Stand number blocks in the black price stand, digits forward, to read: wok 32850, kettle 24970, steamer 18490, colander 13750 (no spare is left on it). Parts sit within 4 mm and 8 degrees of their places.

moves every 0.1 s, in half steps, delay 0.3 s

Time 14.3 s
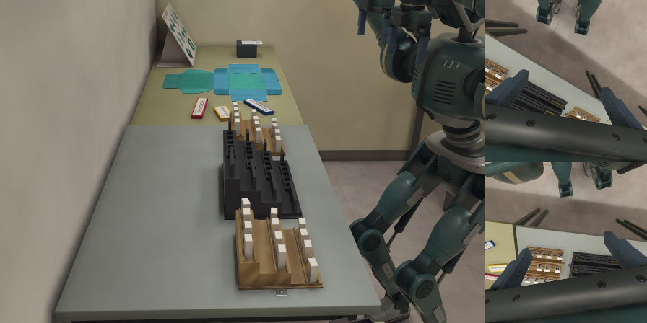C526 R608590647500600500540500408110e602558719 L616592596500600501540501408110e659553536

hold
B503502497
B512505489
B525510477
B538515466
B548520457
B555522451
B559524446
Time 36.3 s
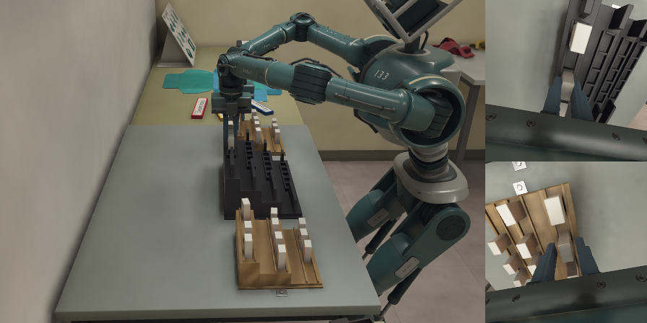C526 R504664659500600500400500495030e560595708 L499652591499600501600501505015e545590532

hold
hold
hold
hold
R500498500 L500498500
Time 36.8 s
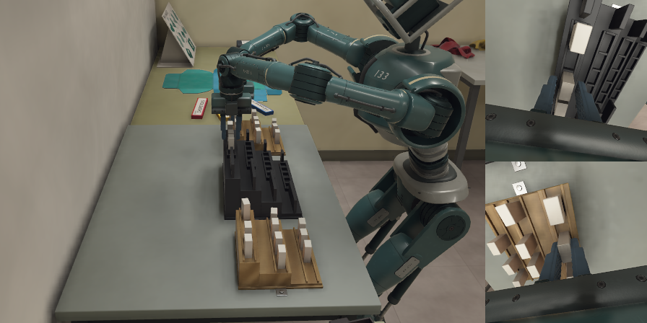C526 R503664659500600499400499495015e560596708 L499652591499600501600501505030e545590532

R500486500 L500484500
R500470498e504482498 L500466500
R500444492e504472494 L500442498
R501424480e500466488 L504428494
R498420456 L519446471
R497432432 L534476445
R495444412 L547504420500502498500e527486411
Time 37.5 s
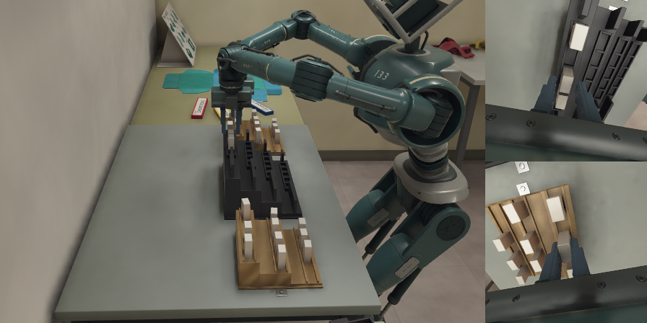C526 R503658658499600499400499495015e560592707 L498646591499600501600501505030e546587532

R498456404 L553520410
R496466402 L557530408498502500500
R496472398e467474425 L560536406498502500500
R496478396 L558538406
R496480396 L558540406500502498500
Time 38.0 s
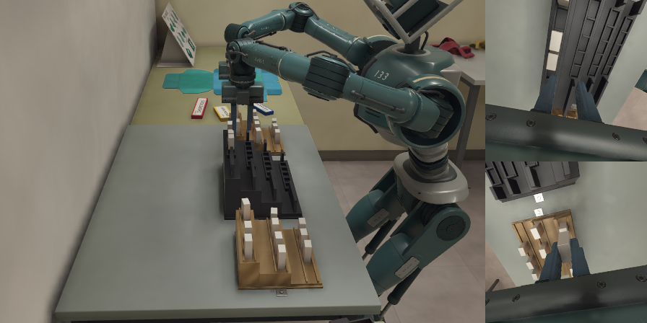C526 R503641641500600499400500495015e554585696 L508640576499600501600501504030e552582515

R496486396 L557542410
R496490396 L557542410498504498500e565522422
R496492396 L555544410
R496494396 L555544410498502500500
R496496396 L555548412
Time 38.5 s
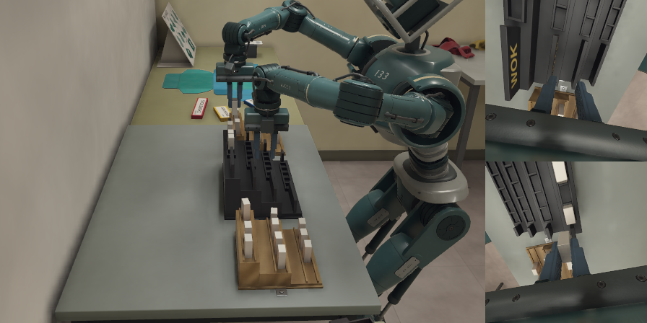C526 R502636614500600499400500495015e546580675 L523650552500600501600500503030e565587490

R496500396 L555548412
R495504410 L549544420500502498500
R497508426 L540540433
R498512454 L528532453
R499518480 L517522473498500500500
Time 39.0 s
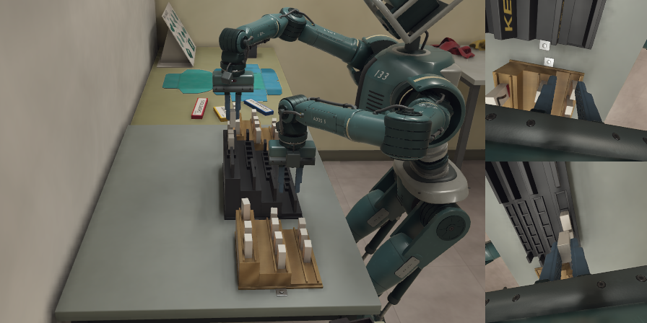C526 R501634586501600499400501495015e543582649 L538663529500600500600500501030e586597472

R498512498 L506510488
L502504498
hold
R500500500
R500502500
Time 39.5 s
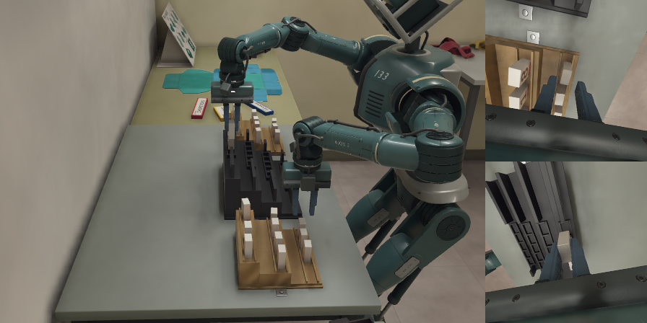C526 R501638575501600499400500495015e543586638 L545670518500600500600500500030e598604466

R500514500 L498510500
R500530502e498504504 L498522500
R500544502500502500500 L498534500500502500500
R500550500 L500538502
R500546500498500500500 L500536502500502502500e494500502
R500536502 L500530500
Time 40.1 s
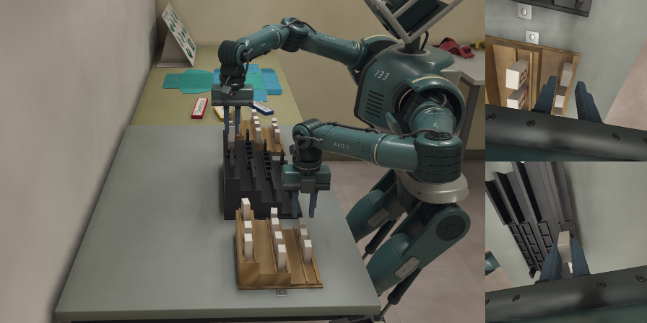C526 R501639575500600499400500495015e543586638 L545671518501600500600499500030e597604466

R500524502 L498518500
R500516500 L500510500
L500504500
L500502500
hold
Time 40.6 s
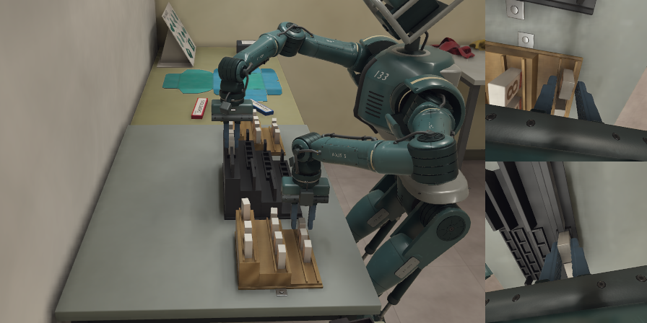C526 R501651576500600498400500495015e541591640 L545680518500600500600500498030e596605467

R500502500500500500515 L500500500500500500470
hold
hold
hold
hold
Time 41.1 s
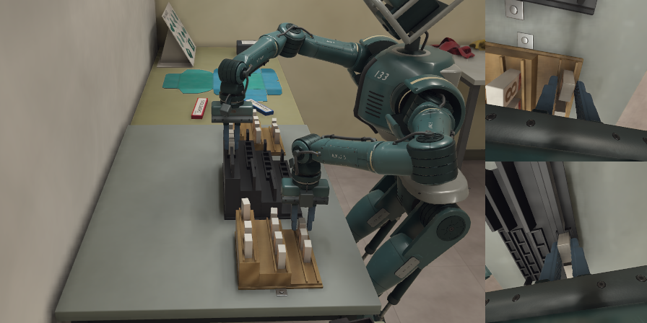C526 R501652576500600498400500496019e541591640 L545681518500600500600500498023e595605467

hold
R500492500 L500492500
R500478500 L500478500
R500458502 L494456512
R502438506 L483436531
R507438528 L470426555
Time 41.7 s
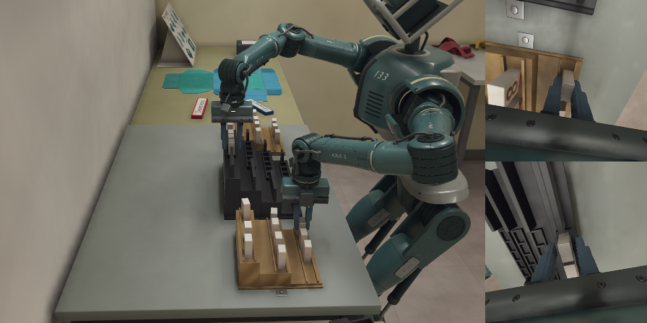C526 R501651576500600498400500495030e541591640 L545680518500600500600500498015e596605467

R514456563 L459430573
R521484589 L455440584
R524500603 L451446590500498500500e416448561
R526512605 L449452590
R526520605502502500500 L449456590502496500500
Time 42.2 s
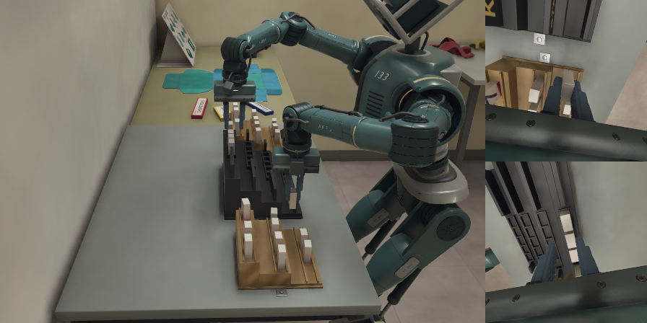C526 R503638584500600498400500495030e543584646 L538663530500600500600500499015e587598471

R526524605e522496599 L449458592
R526526601e528500595 L449460590
R526528603e533508593 L447460592500498500500
R526532601e535516589 L446464594500496502500
R526532601e541518588 L444464594500496502500
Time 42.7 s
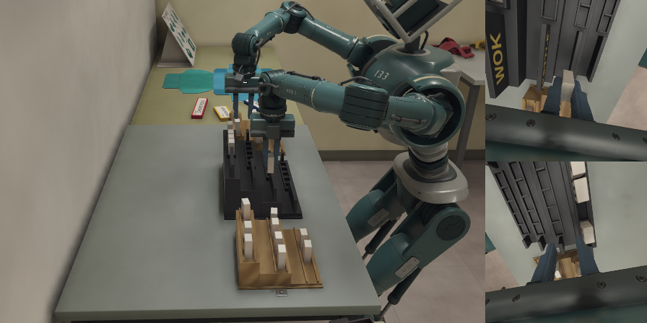C526 R509642609499600499400499496030e546581675 L526652552500600500600500501015e566587489

R526534601e545522584 L446466594
R524536601e547526578 L446468594502498500500
R524538599e551530574 L446470596
R523538591e550532564 L449476590
R521536579e546528552 L453482580500498502500
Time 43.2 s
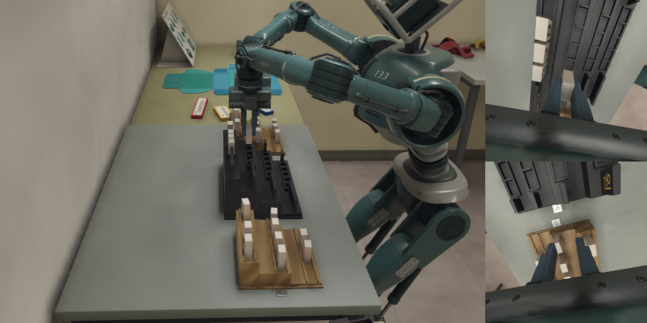C526 R516651638499600499400499496030e556585699 L510642578500600499600500503015e552582514

R516530561 L464492561
R511522538502500500500 L481506533
R505514518 L492512510
R502506506 L496508500
hold
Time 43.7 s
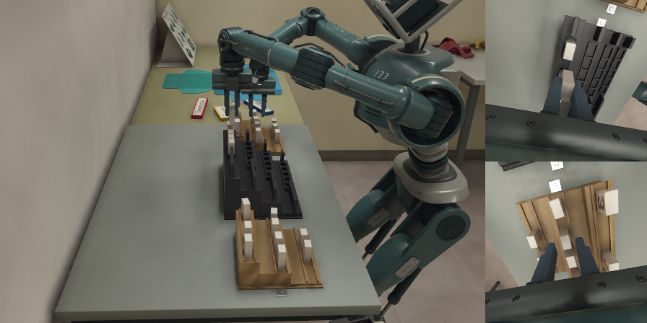C526 R520659657499600499400499496030e569592715 L499637598500600499600500505015e547584540

hold
hold
R498510500 L500514500
R498524500 L500530500
R498536500500500498500 L500546502
R500538500 L500550502
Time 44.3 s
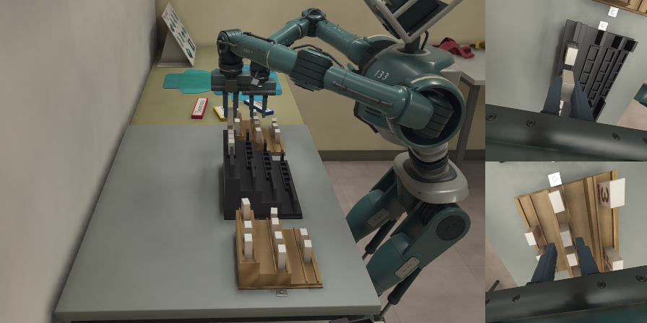C526 R521661660499600500400499496030e570593716 L498639599499600500600501505015e546585541

R500534500 L500546502
R500528500 L500536500502500500500
R500520500 L500524500
R500512500 L500516500
R500506500
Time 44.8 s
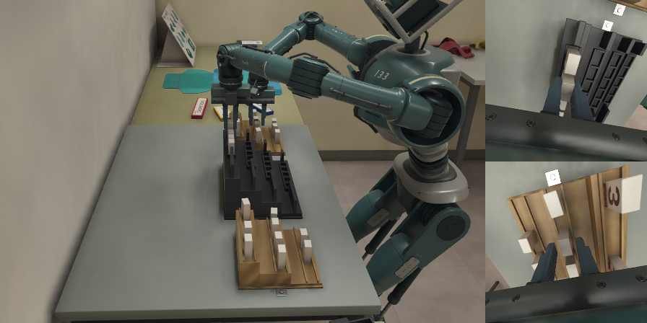C526 R521669660500600500400500496030e568596716 L498649599499600500600501505015e544590541

hold
hold
R500498500500500500470 L500500500500500500515
hold
hold
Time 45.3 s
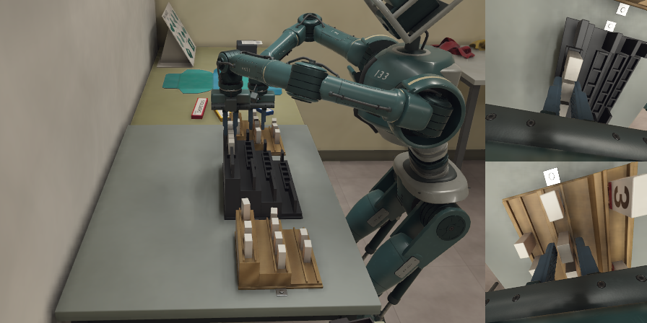C526 R521672660500600500400500496030e568597715 L498653599499600500600501505015e544592540

hold
hold
hold
L500498500
R500492500 L500486500e504486502
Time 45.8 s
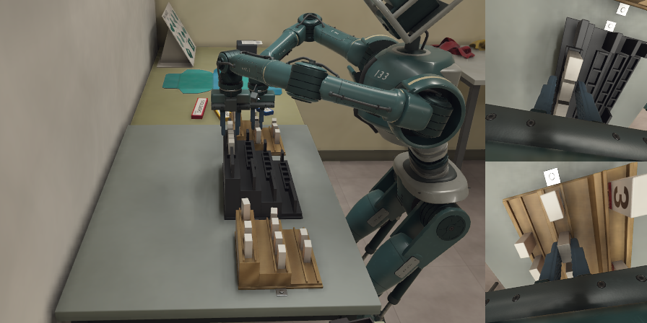C526 R521672660500600500400500496015e568597715 L498653599499600500600501505030e544592540

R500482500 L500470498
R500464498 L500448494
R500450494 L503436484
R497442476e494472488 L506440454
R496442458e483466475 L509458422
R492450440e469468463 L510478402
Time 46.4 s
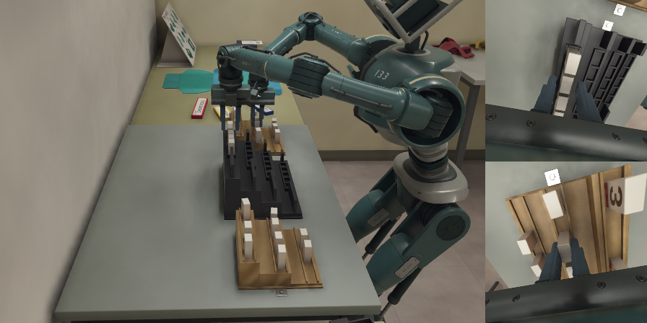C526 R521668660499600500400499496015e568596716 L498647599499600500600501505030e545588540

R493460432e464472457 L512490394
R493468426e462474453 L512498394
R493472422e462476449 L512502392
R493476422e462478443 L512506392
R493480422e464480441 L512510392
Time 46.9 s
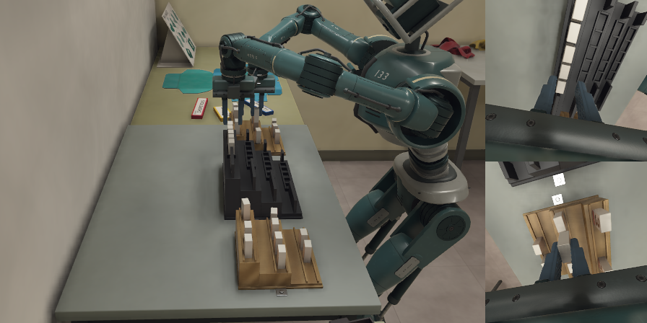C526 R520655648500600500400500496015e563588709 L500637580499600501600501505030e549583522

R491482420e466482439 L512512394498500498500
R491484420e468486439 L510514394
R493486420e470488435 L510516394
R493488420e472490433 L512518394
R493488418498498500500e475492431 L512518394
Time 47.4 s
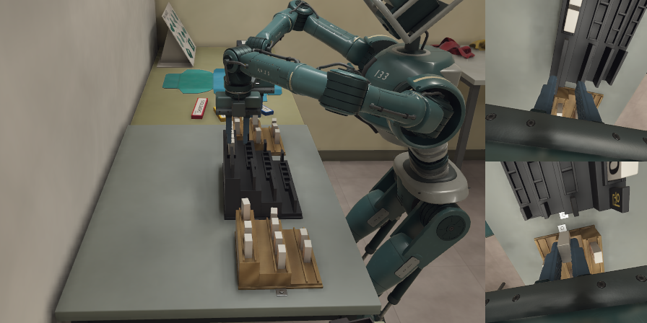C526 R518648628500600500400500496015e553583693 L504639551499600501600501505030e559585500

R491490420 L512518396
R491490420 L510522396
R493492420 L510524396e546518460
R493496422 L510528394e543518464
R493498428 L512528398e541520468
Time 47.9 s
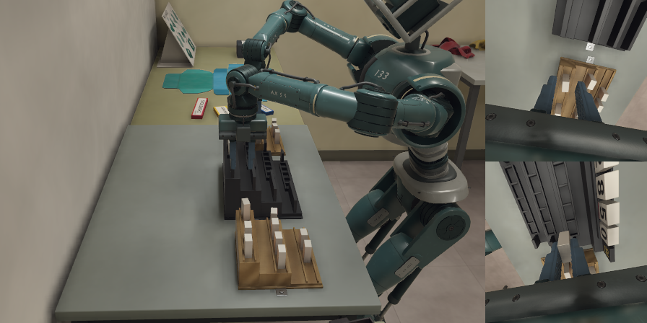C526 R516645606500600499400500496015e546580675 L507644524500600500600500505030e571590484

R494502442 L509530412
R496508458 L507530428
R497512476 L504526454
R498514492 L503520474
L500510490
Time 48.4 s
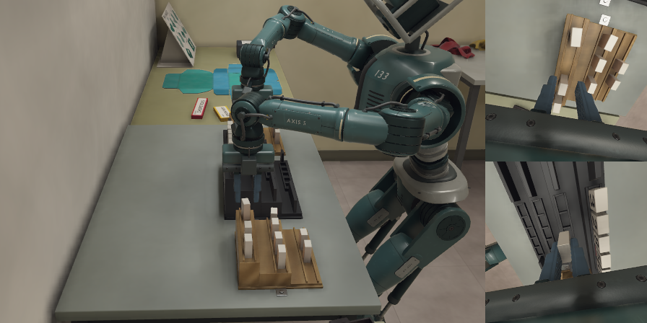C526 R515644587501600499400501495015e543582657 L510651498500600500600500505030e581595475

L500504498
R500500500
hold
R500502500 L500502500
R500514502 L500510500
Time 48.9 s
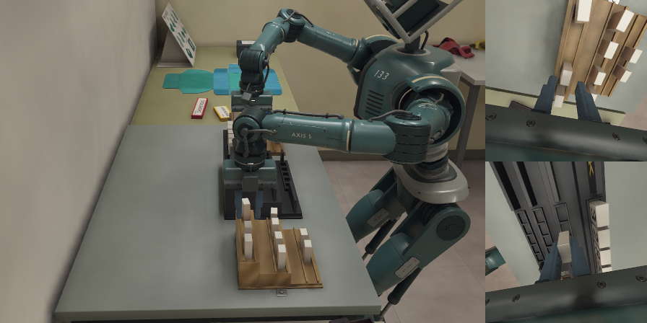C526 R514647584500600499400500495015e542583654 L511655491500600500600500505030e583598473

R502530502 L500522500
R502544502 L500532500
R502550500 L498536500498500502500
R500546500 L498534500
R500538500 L500528500500500500500
R500524500 L500518500
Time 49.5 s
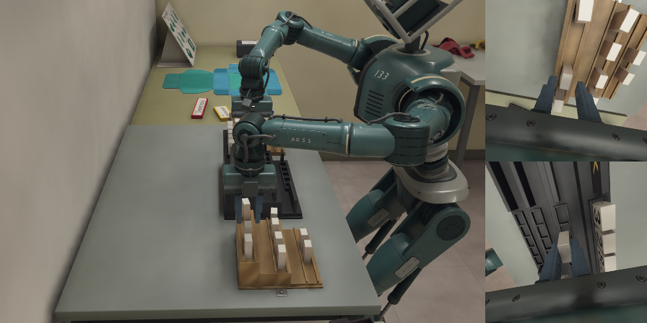C526 R514651584500600499400500496015e541586654 L511658491500600500600500505030e583599473

R500516500 L500510500
L500504500
hold
hold
R500504500500500500515 L500500500500500500470
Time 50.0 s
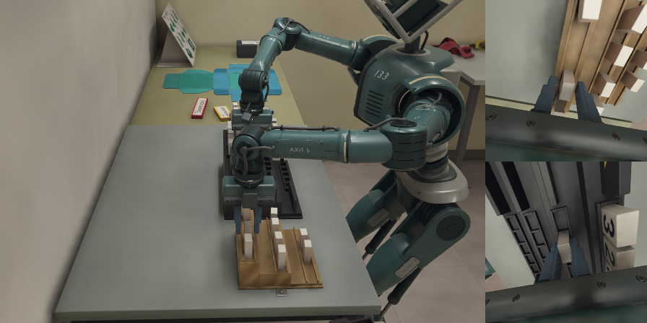C526 R514660584500600499400500496015e540590654 L511665491500600499600500504030e583601473

hold
hold
hold
hold
hold
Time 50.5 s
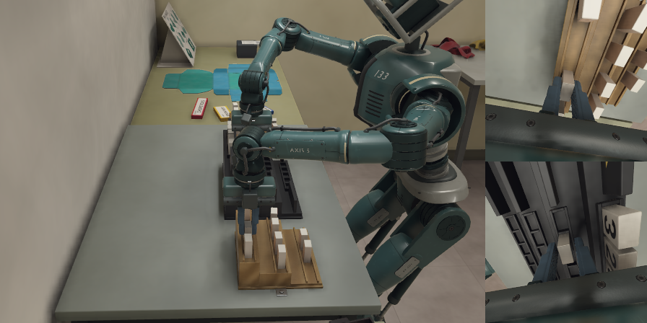C526 R514661584500600499400500496030e540590654 L511666491500600499600500504016e583601473

R500496500 L500498500
R500486500 L500486500
R500470500e506480500 L500470504
R500446500e510470502 L501452526
R502432504e512466506 L502442552e490470512
R505440526e513468529 L503446580
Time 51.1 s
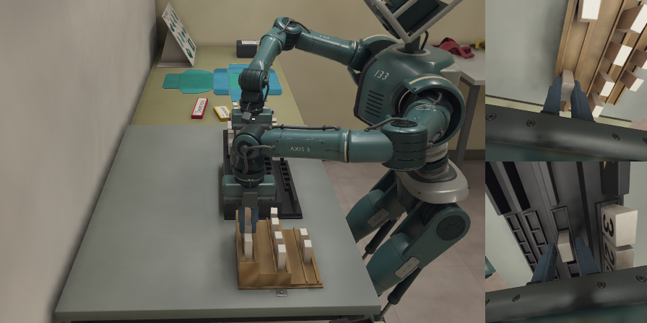C526 R514659584500600499400500496030e540589654 L511664491500600499600500504015e583601473

R512462552 L502456596
R519486579 L502468606
R522500595 L502472608
R524510603 L502478608e459474538
R524514605500502498500 L500482608e456472544
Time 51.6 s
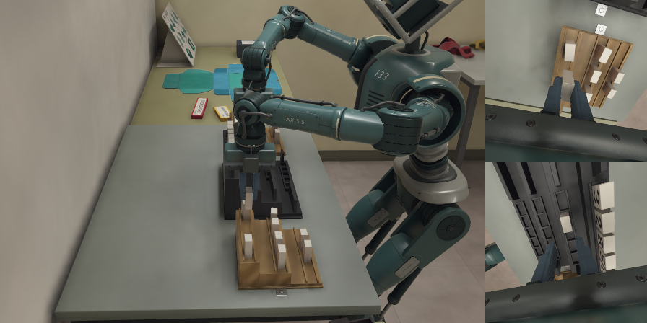C526 R515646590500600499400500496030e543582660 L511652506500600499600500505015e580595476

R526518603 L500484608
R524520603500502500500 L502484608
R524520603502502500500e545510588 L502488608
R524520603502502500500e551512584 L502488608
R524522601e555520582 L502490610
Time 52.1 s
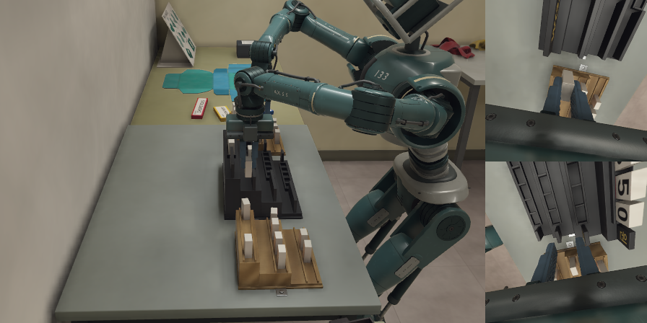C526 R522649618500600498400500496030e550582685 L511646537500600499600500505015e568588486

R524526601500502500500e561528580 L500492610
R524526601 L500494610
R524526601502502500500 L500494608
R524526601502502498500 L502496610e469490587
R524528601 L502500610e475492587
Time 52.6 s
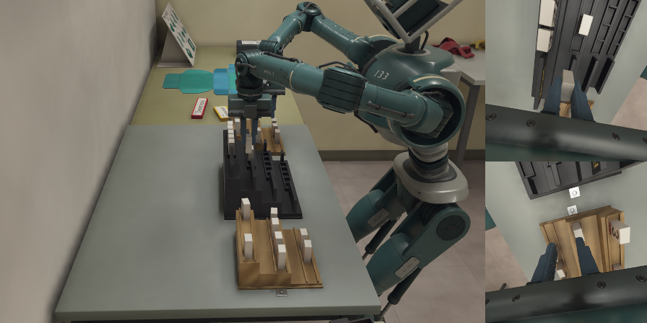C526 R528655645499600499400499498030e564586708 L511643566500600499600500505015e556584504

R524530601500502500500 L500502610e477498593
R524530599 L500506606e481506593
R521528585 L503512594e487510584
R517526571 L501518578
R510520548 L500522546
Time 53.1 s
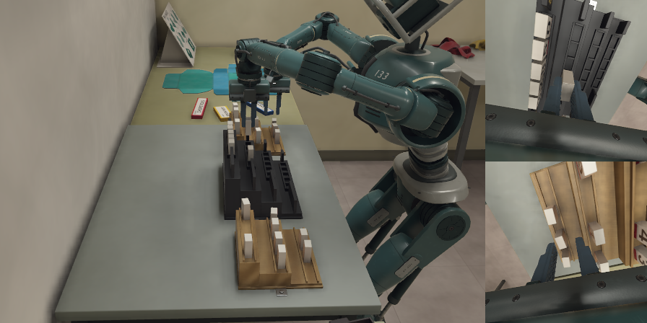C526 R534662672499600499400499500030e584598725 L511643594499600499600501505015e548582527

R507516530 L499522520
R504508512 L498514502
hold
hold
hold
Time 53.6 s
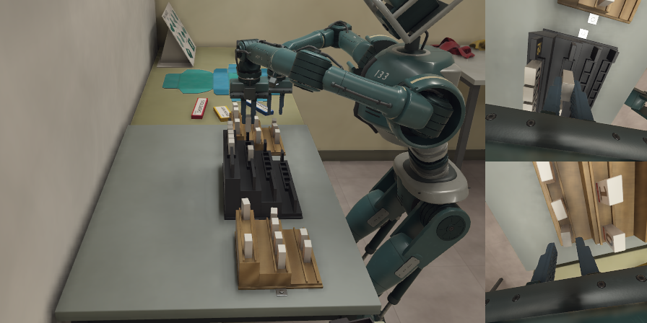C526 R538668686499600499400499500030e598607731 L511648608499600500600501505015e546586542

R498512500502504500500 L502514500
R498526502500508500500 L502530500
R498538502500508500500 L502544502502500498500
R500540502500508500500 L504548502
R500536500 L504546500
R500530500 L500536500
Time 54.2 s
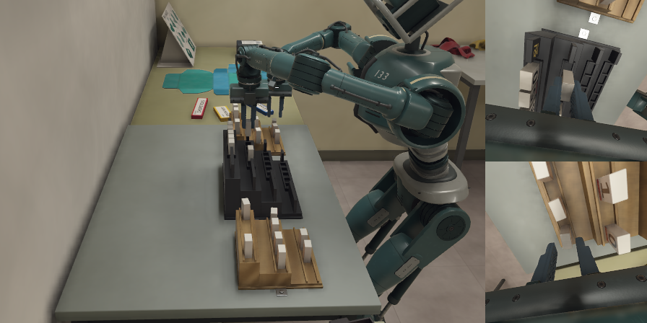C526 R538672686499600499400499504030e598607731 L511652608499600500600501505015e545587542

R500522500 L500524500
R500514500e500510502 L500514500
L500506500e500498502
Le502492502
L500502500
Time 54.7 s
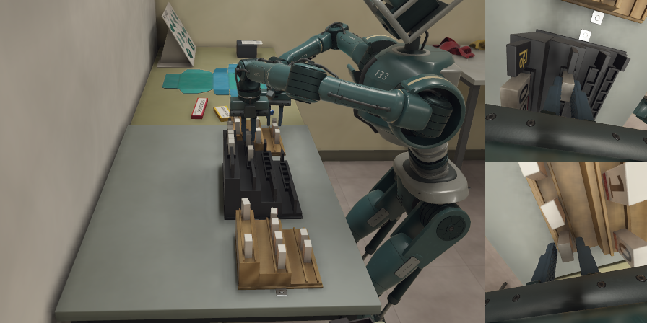C526 R538680686499600500400499506030e596608731 L512661608500600500600500504015e544593542

R500500500500500500470 L500502500500500500515
hold
hold
hold
hold
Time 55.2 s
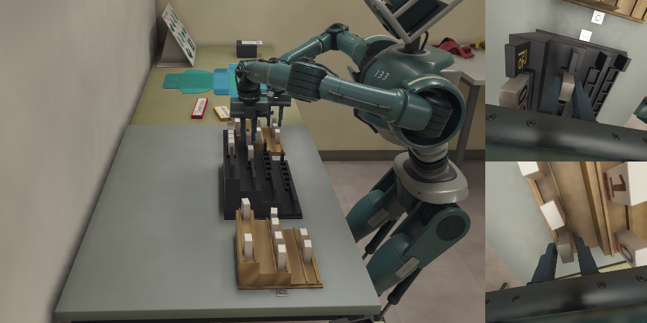C526 R537680686499600500400499506025e597609731 L512662608500600501600500505024e544592542

hold
R500498500 L500498500
R500488500 L500486500
R500472498 L500468500
R498450496 L500444498
R496432488 L500430494
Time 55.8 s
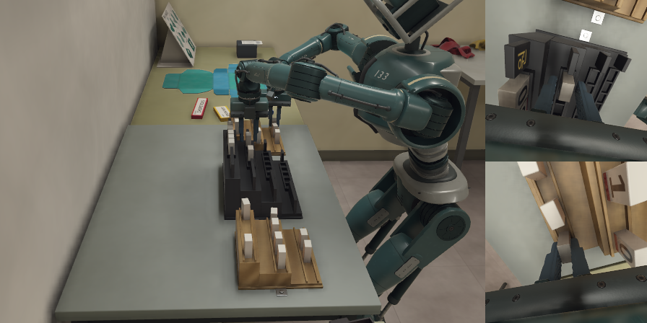C526 R537680686499600500400499506015e597609731 L512661608500600501600500505030e544592542

R491430464 L507442472
R486438435 L516464445
R481450415 L523486417e515478417
R479460407500498500500 L528500401e522482403
R480468405 L530508397500502500500
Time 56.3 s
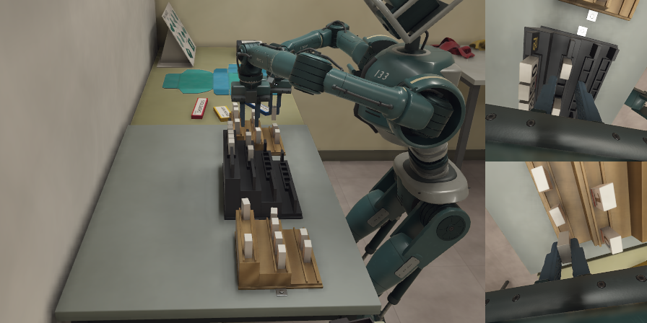C526 R536665681499600500400499506015e596607730 L513648605500600501600500505030e546586539

R480472403498498500500 L530514395
R480476403500496500500 L530516395498502500500
R478478401500496500500 L530518397498502500500
R480478401 L532518399498504500500e549508412
R478480401498496500500e435468426 L530520397e555512414
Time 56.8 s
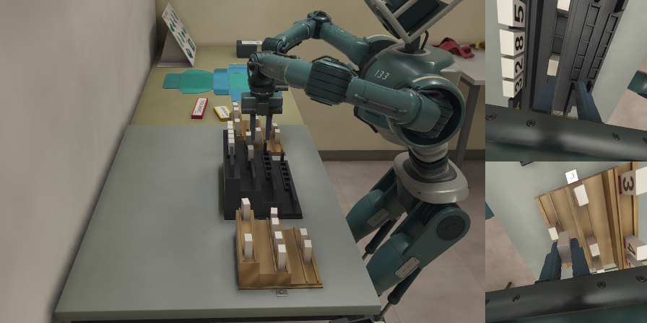C526 R532656659499600500400499505015e576596720 L519648582499600501600501504030e552584514

R478482401e439470420 L530522397e561518416
R478484401500496500500 L530522395500502498500e567524418
R480486401500496500500 L530522397500504498500
R478486399500496500500 L532524397498504500500
R478486399500496500500 L532526397498504500500
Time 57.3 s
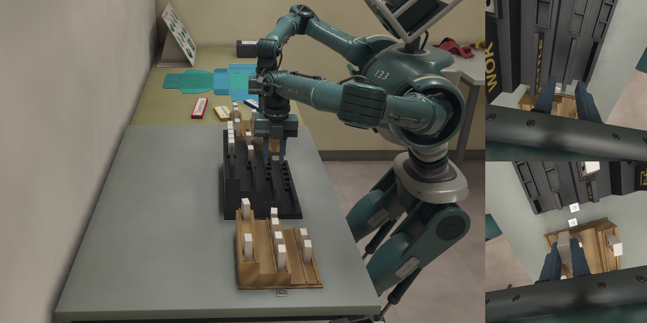C526 R526650631500600500400500501015e557588701 L529654552499600501600501502030e565587490

R478488401498496502500 L530524397
R480490401498496502500 L530526397
R478490399e480494401 L530526399498502498500
R478490399500498500500 L530528399
R478492403500498502500 L528528399
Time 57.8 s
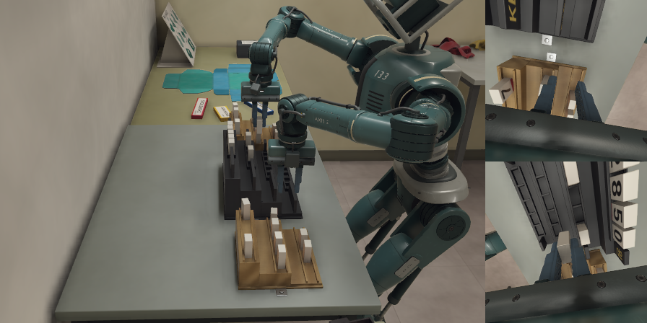C526 R520647604500600500400500498015e545585678 L537660525500600501600500498030e586596472

R481498413 L525528409
R485502431 L521524427
R490510458 L516520449
R495514482 L509514468
R498512496 L503506486
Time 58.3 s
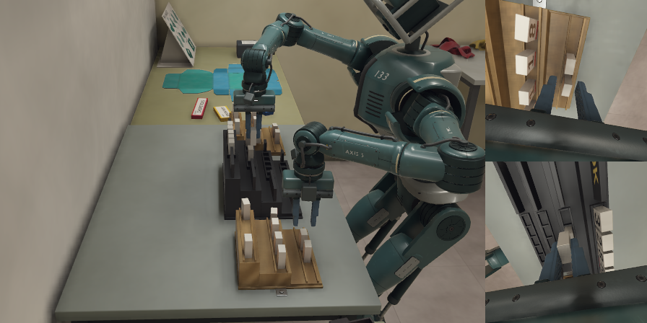C526 R515645580500600500400500496015e541586652 L544668500500600500600500497030e608607464

L500502496
hold
hold
R500512502500498500500 L498510502500502502500
R502528504 L498522502
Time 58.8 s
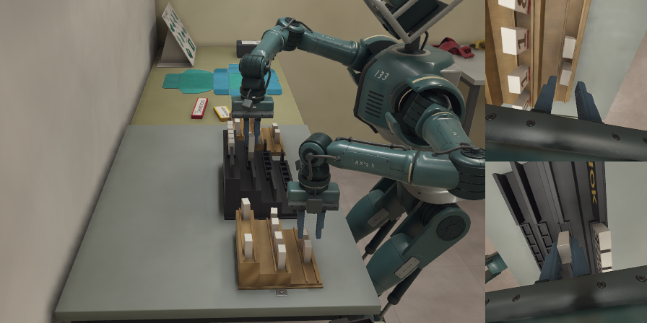C526 R514648576500600500400500496015e541588646 L546670495501600500600499497030e614610463

R502544504498498498500 L498534500
R500548502 L498538500
R500542502 L498534500502498502500
R502534500 L500528500
R500522500 L500518500
R500516502 L500512500
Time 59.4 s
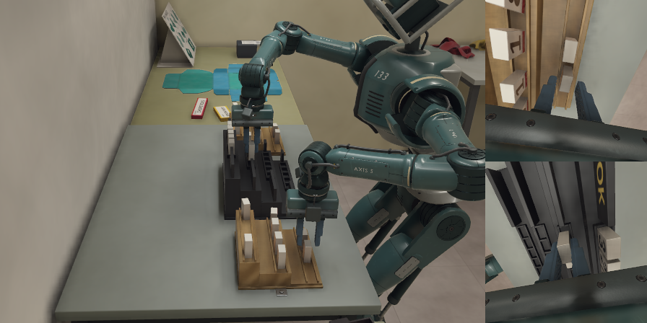C526 R515655577501600499400501495015e540592647 L546676495500600500600500496030e613611463

hold
R500502502
R500500502500500500515 L500500500500500500470
hold
hold
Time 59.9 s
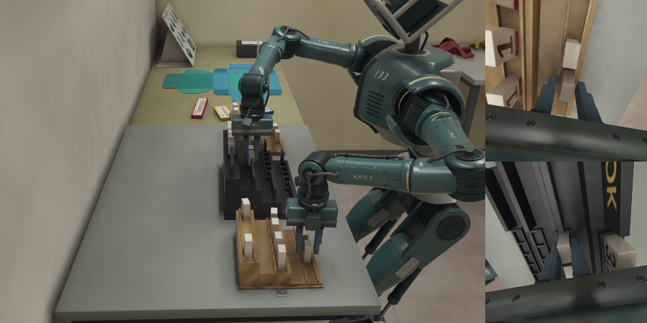C526 R515661576501600498400501495015e539595647 L546681495499600500600501497030e613611463

hold
hold
R500500498
R500498498 L500496500
R500484498 L500484500
